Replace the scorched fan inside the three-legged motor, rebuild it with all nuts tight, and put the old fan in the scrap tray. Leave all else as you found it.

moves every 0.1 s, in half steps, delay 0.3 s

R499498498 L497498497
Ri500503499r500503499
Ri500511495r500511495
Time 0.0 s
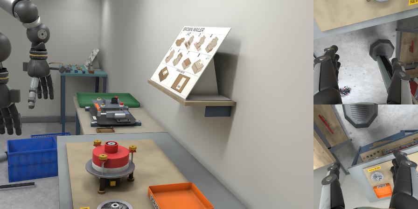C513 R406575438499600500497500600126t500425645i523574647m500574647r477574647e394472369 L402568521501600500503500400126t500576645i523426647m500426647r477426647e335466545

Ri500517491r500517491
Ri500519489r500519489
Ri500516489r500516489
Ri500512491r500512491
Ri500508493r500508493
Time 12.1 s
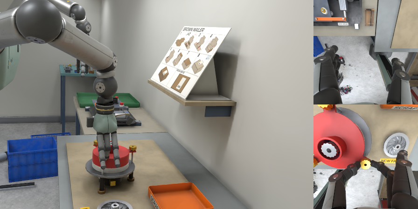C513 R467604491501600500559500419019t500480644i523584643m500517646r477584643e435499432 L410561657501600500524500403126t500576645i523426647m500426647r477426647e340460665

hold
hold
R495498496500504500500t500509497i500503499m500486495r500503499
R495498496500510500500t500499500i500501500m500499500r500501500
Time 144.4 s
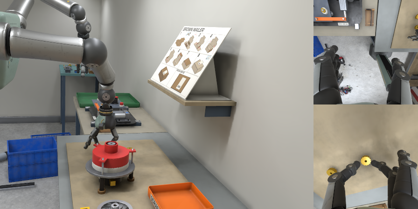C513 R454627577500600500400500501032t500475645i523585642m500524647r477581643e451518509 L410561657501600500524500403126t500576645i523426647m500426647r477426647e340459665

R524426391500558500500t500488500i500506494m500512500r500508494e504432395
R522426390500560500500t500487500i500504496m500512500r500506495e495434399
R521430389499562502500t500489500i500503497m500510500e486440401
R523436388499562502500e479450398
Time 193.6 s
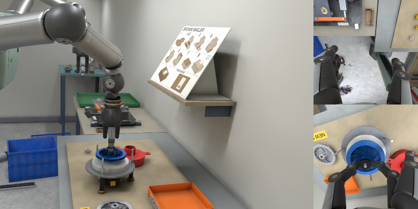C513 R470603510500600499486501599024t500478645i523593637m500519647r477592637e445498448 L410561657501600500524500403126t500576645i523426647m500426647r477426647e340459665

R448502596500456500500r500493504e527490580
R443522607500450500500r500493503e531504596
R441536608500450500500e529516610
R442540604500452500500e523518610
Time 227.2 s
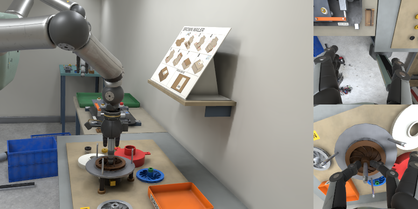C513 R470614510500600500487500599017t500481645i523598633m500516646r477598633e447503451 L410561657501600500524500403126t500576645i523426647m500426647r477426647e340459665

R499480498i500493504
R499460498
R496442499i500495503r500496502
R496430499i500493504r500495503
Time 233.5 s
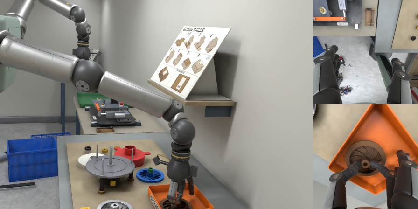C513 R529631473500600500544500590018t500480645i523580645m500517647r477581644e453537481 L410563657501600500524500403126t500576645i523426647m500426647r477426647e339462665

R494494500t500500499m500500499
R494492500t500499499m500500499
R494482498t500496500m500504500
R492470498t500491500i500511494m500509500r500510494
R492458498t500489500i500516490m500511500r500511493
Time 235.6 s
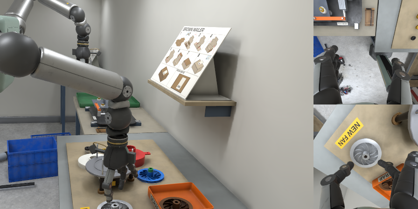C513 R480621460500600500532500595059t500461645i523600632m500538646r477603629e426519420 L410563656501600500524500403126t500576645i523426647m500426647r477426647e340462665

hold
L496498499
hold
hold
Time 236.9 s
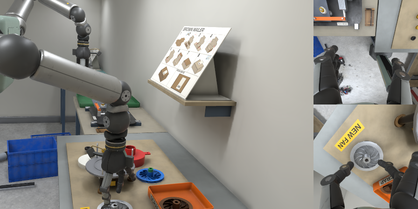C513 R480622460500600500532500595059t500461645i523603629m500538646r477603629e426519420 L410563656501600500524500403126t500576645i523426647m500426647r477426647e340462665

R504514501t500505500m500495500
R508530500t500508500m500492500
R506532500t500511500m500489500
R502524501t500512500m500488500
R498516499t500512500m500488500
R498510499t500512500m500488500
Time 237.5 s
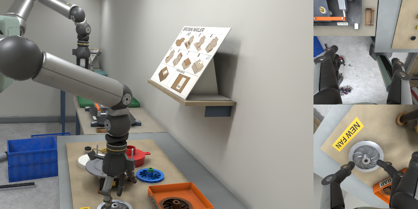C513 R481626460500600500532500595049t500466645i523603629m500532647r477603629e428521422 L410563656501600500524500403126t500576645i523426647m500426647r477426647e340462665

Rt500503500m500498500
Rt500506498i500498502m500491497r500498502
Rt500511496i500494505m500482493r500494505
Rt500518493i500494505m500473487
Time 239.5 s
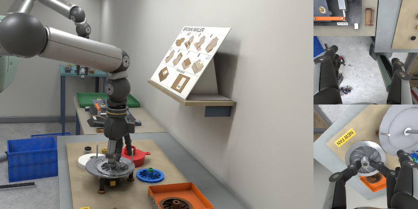C513 R477597479500600500515500599017t500481644i523579644m500516646r477582643e432502428 L410563656501600500524500403126t500576645i523426647m500426647r477426647e340462665

R477494591500474500500r500497501e537484568
R485510560501484502500e526500547
R491518531502492501500
R495514511
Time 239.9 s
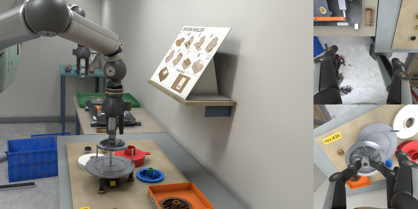C513 R471591504501600499492501600017t500481644i523578645m500516646r477580644e440494444 L410563657501600500524500403126t500576645i523426647m500426647r477426647e340462665

hold
hold
hold
hold
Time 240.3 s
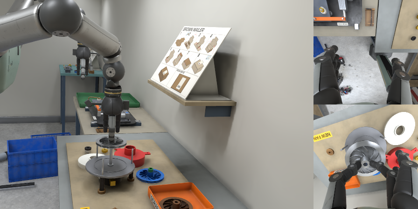C513 R470594511500600500486500599017t500481644i523578645m500516646r477578645e442495447 L410563657501600500524500403126t500576645i523426647m500426647r477426647e340462665

hold
R501500498
R501502498
R499504498
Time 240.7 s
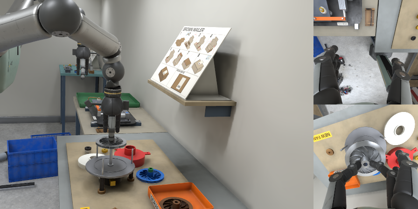C513 R470594511500600500486500599017t500481644i523578645m500516646r477578645e442495447 L410563657501600500524500403126t500576645i523426647m500426647r477426647e340462665

R498508499
R498510499
R498510499
R499508498
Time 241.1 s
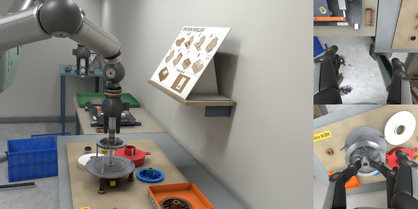C513 R470595510500600500486500599017t500481644i523578645m500516646r477578645e443496447 L410563657501600500524500403126t500576645i523426647m500426647r477426647e340462665

R499508498
R496510499
R496506499
hold
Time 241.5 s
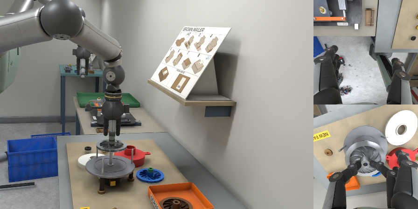C513 R470598510500600500486500599017t500481644i523578645m500516646r477578645e443497447 L410563657501600500524500403126t500576645i523426647m500426647r477426647e340462665

hold
hold
hold
R499498498
hold
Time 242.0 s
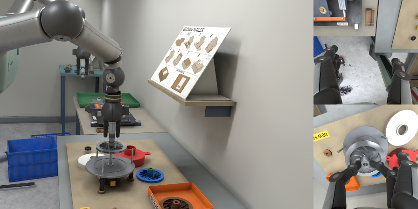C513 R470599510500600500486500599017t500481644i523578645m500516646r477578645e443498448 L410563657501600500524500403126t500576645i523426647m500426647r477426647e340462665

hold
hold
R499524498
R499548498
R499552498
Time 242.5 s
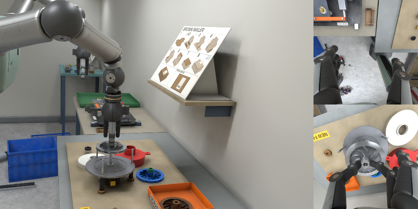C513 R470599510500600500486500599017t500481644i523578645m500516646r477578645e443498447 L410563657501600500524500403126t500576645i523426647m500426647r477426647e340462665

R499542498500500500500
R497534497e507512510
R499528498e506510508
R499518498
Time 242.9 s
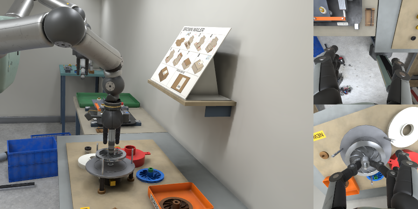C513 R470608510500600500486500599017t500481644i523578645m500516646r477578645e446503449 L410563657501600500524500403126t500576645i523426647m500426647r477426647e340462665

R499510498
R499504498
hold
hold
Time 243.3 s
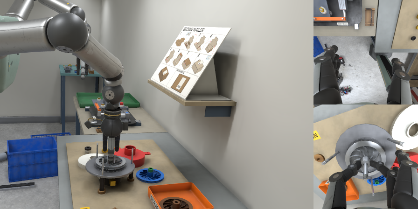C513 R470614510500600500486500599017t500481644i523578645m500516646r477578645e446505450 L410563657501600500524500403126t500576645i523426647m500426647r477426647e340462665

hold
Rt500509497m500486495
R499496498t500501500m500499500
Rt500499500m500501500
R498496499
R498496499t500499499
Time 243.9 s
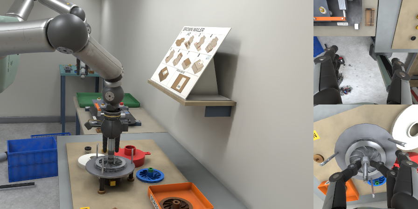C513 R470614510500600500486500599020t500481645i523578645m500518647r477578645e446505450 L410563657501600500524500403126t500576645i523426647m500426647r477426647e340462665

R498490499t500499499m500500499
R498468499t500495500i500502499m500504500r500502499
R498446499t500491501i500513493m500510500r500512494
R496426499t500488501i500514492m500512500r500517491
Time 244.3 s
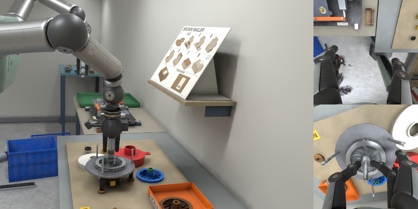C513 R470613510500600500486500599022t500479644i523578645m500519646r477578645e446505450 L410563657501600500524500403126t500576645i523426647m500426647r477426647e340462665

R504420501t500487500i500516490m500512500r500516490
R537446515500508500500t500490500i500513491m500509500r500512491e505470528
R572486531500516500500i500510493r500508493e523488560
R596520543500520500500i500506495m500503500r500506495
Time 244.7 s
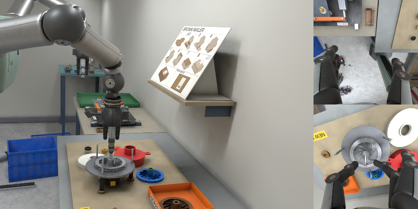C513 R471599510500600500486500599044t500469645i523591638m500530646r477593637e444498447 L410563657501600500524500403126t500576645i523426647m500426647r477426647e340462665

R602544545500520500500i500503497
R598556544500520500500i500502498r500502498
R587564537501520498500
R569566528501516498500
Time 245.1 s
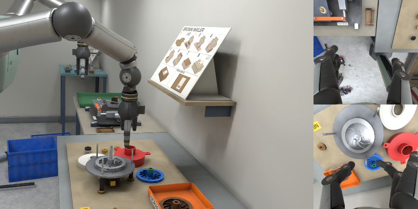C513 R490601519500600500500500600054t500463645i523601631m500535646r477602630e450500463 L411563657501600500524500403126t500576645i523426647m500426647r477426647e340462665

R548564520501510498500
R526554511501506498500
R510542503
R502520499
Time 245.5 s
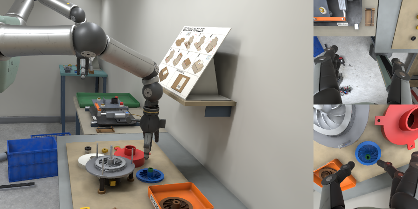C513 R506615526499600500511500599055t500463645i523602629m500535646r477602629e454512481 L410563657501600500524500403126t500576645i523426647m500426647r477426647e339462665

R499506496
hold
R497498497
hold
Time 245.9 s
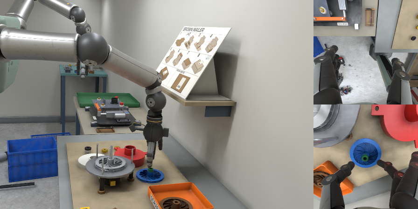C513 R507621527500600500513500599055t500463645i523602629m500535646r477602629e455516484 L410563657501600500524500403126t500576645i523426647m500426647r477426647e339462665

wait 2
R497514497t500503500m500497500
R497530495t500507500m500493500
R497534495t500510500m500490500e500516516
R499526498t500512500m500489500e500516515
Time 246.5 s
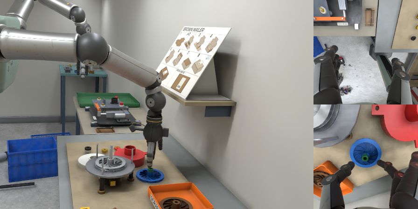C513 R507622527500600500513500599054t500463645i523602629m500535646r477602629e455517484 L410563657501600500524500403126t500576645i523426647m500426647r477426647e339462665

R498516499t500512500m500488500e499516510
R496510499t500512500m500488500e500512508
R499502498t500512500m500489500
Rt500503499i500499501m500495498r500500501
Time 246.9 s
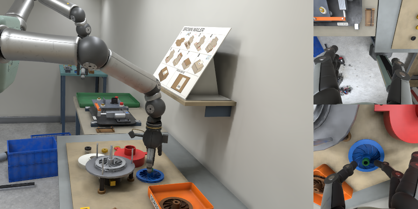C513 R507628527500600500513500599034t500473645i523602629m500525646r477602629e455521485 L410564657501600500524500403126t500576645i523426647m500426647r477426647e339462665

Rt500501500i500501500m500499500
Rt500504498i500499501m500492497r500498502
Rt500509497i500495504m500486495r500494505
Rt500512496i500492507m500482493r500494505
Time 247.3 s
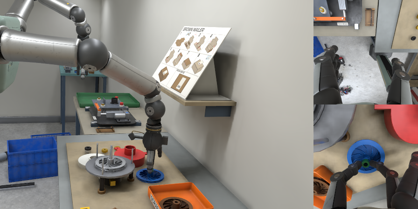C513 R507629527500600500513500599017t500481645i523602629m500516646r477603629e455521486 L410563657501600500524500403126t500576645i523426647m500426647r477426647e339462665

Ri500493506r500494505
Ri500495504r500494505
Rt500511496i500496503r500493505
R497488497i500496502r500493505
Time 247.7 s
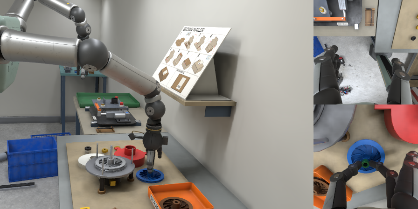C513 R507629527500600500513500599014t500482645i523595636m500514646r477597633e455521486 L410563657501600500524500403126t500576645i523426647m500426647r477426647e339462665

R497472497
R493450496i500498501r500495503
R485428494500498500500i500494503
R469410485500494500500
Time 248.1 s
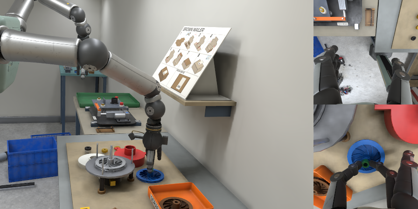C513 R507628527500600500513500599014t500483645i523589640m500514646r477590639e455519485 L410563657501600500524500403126t500576645i523426647m500426647r477426647e339462665

R450404478500490500500i500494503r500497502e488430445
R430408468500486500500i500494503r500497502
R415420462500482500500
R404436457499480502500i500496502r500499500
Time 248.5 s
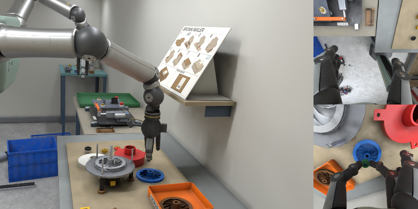C513 R503612525500600500510500600014t500483645i523584642m500514646r477586642e453506474 L410563657501600500524500403126t500576645i523426647m500426647r477426647e339462665

R400452455499480502500
R409476460499482502500e470480436
R420494465499484502500r500498501e476490452
R448512477499490502500
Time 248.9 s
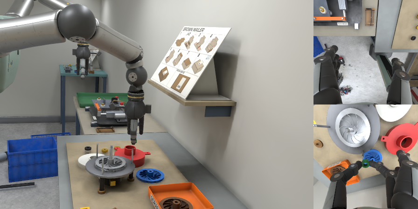C513 R482594516501600500494500600014t500483645i523578645m500514646r477583643e446496455 L410563657501600500524500403126t500576645i523426647m500426647r477426647e340462665

R474522489499496502500
R491518495499498502500
hold
R498500499
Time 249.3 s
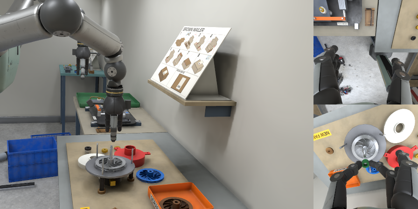C513 R470595510501600500486500599014t500483645i523578645m500514646r477581644e443496447 L410563656501600500524500403126t500576645i523426647m500426647r477426647e340462665

hold
hold
hold
hold
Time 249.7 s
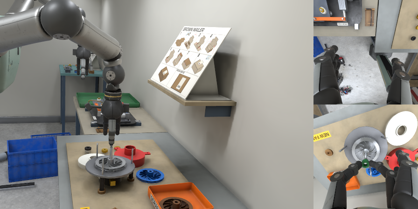C513 R470597510500600500486500599014t500483645i523578645m500514646r477581644e443497447 L410563657501600500524500403126t500576645i523426647m500426647r477426647e340462665

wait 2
R499500498
R501502498
R500506500
R500508500
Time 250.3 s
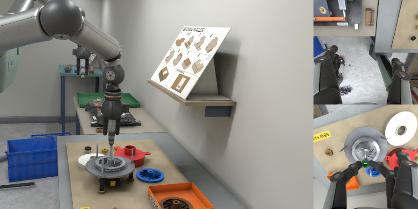C513 R470597510500600500486500599014t500483645i523578645m500514646r477581644e443497447 L410563657501600500524500403126t500576645i523426647m500426647r477426647e340462665

R498510499
R498510499
R499510498
R499510498
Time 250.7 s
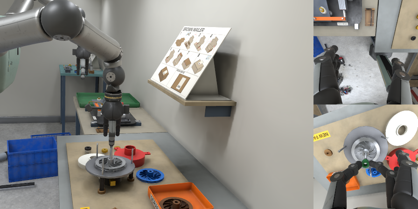C513 R470598510500600500486500599014t500483645i523578645m500514646r477581644e444498448 L410563657501600500524500403126t500576645i523426647m500426647r477426647e340462665

R499510498
R499508498
hold
hold
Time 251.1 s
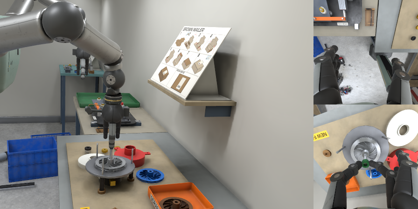C513 R470601510500600500486500599014t500483645i523578645m500514646r477581644e444499448 L410563657501600500524500403126t500576645i523426647m500426647r477426647e340462665

hold
R498518499
R498538499
R499540498
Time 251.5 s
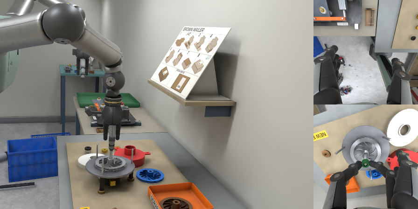C513 R470602510500600500486500599014t500483645i523578645m500514646r477581644e444499448 L410563657501600500524500403126t500576645i523426647m500426647r477426647e340462665

R499530498
R499520498
R498512499
R498504499
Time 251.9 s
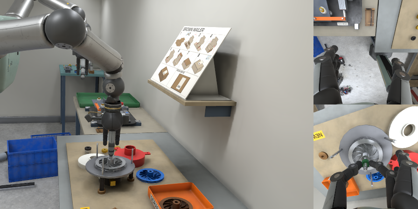C513 R470609510500600500486500599014t500483645i523578645m500514646r477581644e446504449 L410563657501600500524500403126t500576645i523426647m500426647r477426647e340462665

hold
R499500498
hold
hold
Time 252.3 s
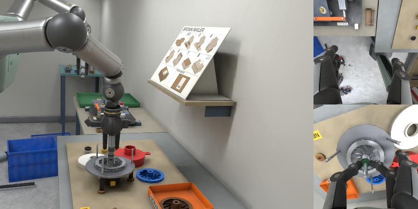C513 R470611510500600500486500599014t500483645i523578645m500514646r477581644e446505449 L410563657501600500524500403126t500576645i523426647m500426647r477426647e340462665

hold
R499498498t500506498m500491497e501494504
R499496498t500499500m500499500
Rm500501500
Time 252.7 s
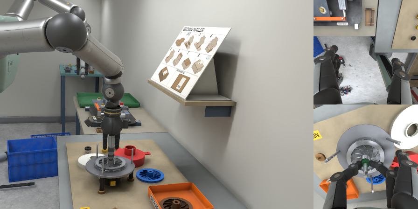C513 R470611510500600500486500599014t500483645i523578645m500514646r477581644e446505449 L410563657501600500524500403126t500576645i523426647m500426647r477426647e340462665

R498498499t500499500
R498496499t500499500m500500499
R498490499t500499500m500500499
R498474499t500495500i500502499m500505500r500501499
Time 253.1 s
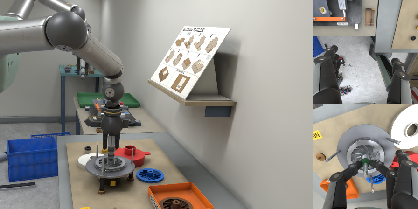C513 R470611510500600500486500599018t500481645i523578645m500517647r477581644e446504449 L410563657501600500524500403126t500576645i523426647m500426647r477426647e340462665

R498456499t500490500i500513493m500510500r500511493
R498438499t500488500i500518489m500512500r500514492
R493430502t500488500i500518488m500512500r500513491
R479436530500506500500t500488500i500512491m500511500r500511491e499466518
